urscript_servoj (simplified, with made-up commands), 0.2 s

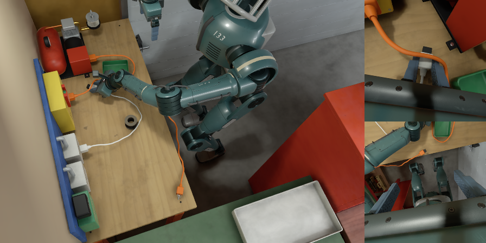R joints 140 19 -99 91 -43 98 -108, 351 -34 1180, 0 0 -100, 0 -100 0, 110. L joints 89 2 -125 76 -137 29 79, 574 -94 775, 56 -42 -71, -60 -80 0, 24. Torso joints 328. Base. Camera 612 732 2099, -24 -38 -90, -93 35 10
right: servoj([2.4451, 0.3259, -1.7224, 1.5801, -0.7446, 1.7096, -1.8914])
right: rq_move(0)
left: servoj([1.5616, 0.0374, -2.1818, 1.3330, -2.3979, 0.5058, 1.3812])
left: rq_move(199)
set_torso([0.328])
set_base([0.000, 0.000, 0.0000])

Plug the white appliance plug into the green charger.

right: servoj([2.4454, 0.3247, -1.7222, 1.5796, -0.7444, 1.7096, -1.8909])
left: servoj([1.5580, 0.0757, -2.1619, 1.3887, -2.4442, 0.5526, 1.4190])
left: rq_move(255)
set_base([0.000, 0.000, -0.0002])
